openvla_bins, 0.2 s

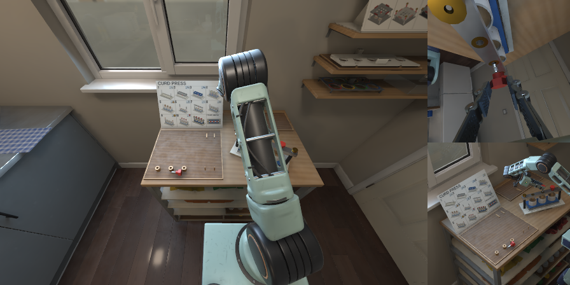R 250 -49 693, 70 70 16, 52 -65 56, 35. Base. Camera 1561, 0 -65 -76

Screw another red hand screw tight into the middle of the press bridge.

128 130 131 128 128 128 51 128 128 128
